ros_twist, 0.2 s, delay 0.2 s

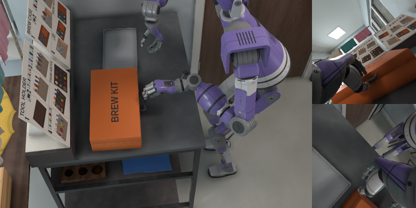R 427 -156 943, 58 19 -79, -80 -1 -60, 25, tips 15 27 124, 21 67 126, 4 67 125, -12 67 122. L 443 96 887, 67 1 -74, -74 -2 -67, 26, tips 15 -27 124, 21 -67 126, 4 -68 126, -13 -67 122. Base. Camera 529 1314 2507, -6 -58 -81, -99 12 -2

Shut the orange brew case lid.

right_twist: {linear: {x: -0.031, y: -0.003, z: 0.028}, angular: {x: 0.00, y: 0.00, z: 0.00}}
right_gripper: {position: 0.075}
right_thumb: {thumb_x: 0.000, thumb_y: -0.052, thumb_z: 0.000}
right_index: {index_x: 0.000, index_y: 0.059, index_z: 0.001}
right_middle: {middle_x: 0.000, middle_y: 0.055, middle_z: 0.001}
right_ring: {ring_x: 0.000, ring_y: 0.058, ring_z: 0.000}
left_twist: {linear: {x: -0.036, y: -0.025, z: 0.121}, angular: {x: 0.01, y: -0.30, z: 0.00}}
left_gripper: {position: 0.054}
left_thumb: {thumb_x: 0.000, thumb_y: 0.057, thumb_z: 0.000}
left_index: {index_x: 0.000, index_y: -0.052, index_z: -0.002}
left_middle: {middle_x: 0.000, middle_y: -0.059, middle_z: -0.002}
left_ring: {ring_x: 0.000, ring_y: -0.046, ring_z: 0.000}
cmd_vel: {linear: {x: 0.000, y: 0.000}, angular: {z: 0.00}}
